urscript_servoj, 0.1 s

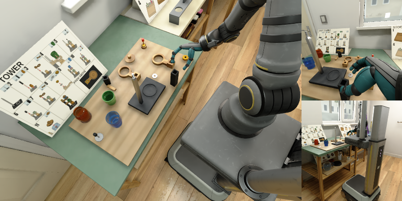R joints 43 29 -5 131 77 62 -95, 365 -75 904, 0 73 -68, 100 -1 -1, 48, tips 13 9 105, 18 70 105, 3 69 105. Torso joints 569. Base. Camera 137 320 1486, 33 -29 -90, -77 -64 -8
servoj([0.7473, 0.5058, -0.0905, 2.2783, 1.3458, 1.0766, -1.6633])
rq_move(104)
set_thumb([0.013, 0.009, 0.105])
set_index([0.018, 0.070, 0.105])
set_middle([0.003, 0.069, 0.105])
set_torso([0.569])
set_base([0.000, 0.000, 0.0000])

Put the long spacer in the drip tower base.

servoj([0.7496, 0.5417, -0.0894, 2.2477, 1.3456, 1.0715, -1.6927])
rq_move(103)
